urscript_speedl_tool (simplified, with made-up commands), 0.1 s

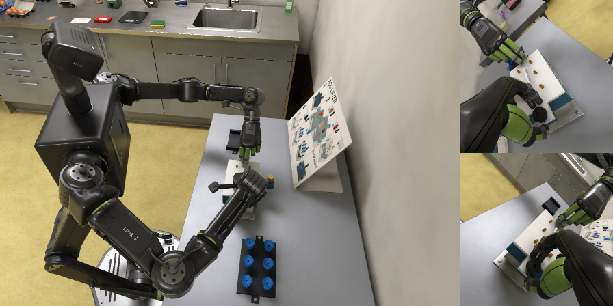R 39 818 620, -1 100 0, -9 0 100, 33, tips 15 23 124, 24 70 125, 6 70 125, -10 40 66, -22 39 59. L 65 819 824, 0 100 0, 12 0 99, 37, tips 15 -20 124, 24 -72 125, 6 -73 125, -10 -40 66, -21 -39 59. Base. Camera 938, 1 70 71, 100 -1 0

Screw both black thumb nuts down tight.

right: speedl(in_tool([-0.002, 0.006, -0.002, -0.01, 0.01, -0.70]), a=5)
right: rq_move(190)
right: set_thumb([0.000, 0.000, 0.000])
right: set_index([0.000, -0.019, 0.000])
right: set_middle([0.000, -0.011, 0.001])
right: set_ring([0.000, 0.000, 0.000])
right: set_little([0.000, 0.000, 0.000])
left: speedl(in_tool([0.000, 0.000, 0.000, 0.00, 0.00, 0.00]), a=5)
left: rq_move(153)
left: set_thumb([0.000, 0.000, 0.000])
left: set_index([0.000, 0.000, 0.000])
left: set_middle([0.000, 0.000, 0.000])
left: set_ring([0.000, 0.000, 0.000])
left: set_little([0.000, 0.000, 0.000])
set_base([0.000, 0.000, 0.00])
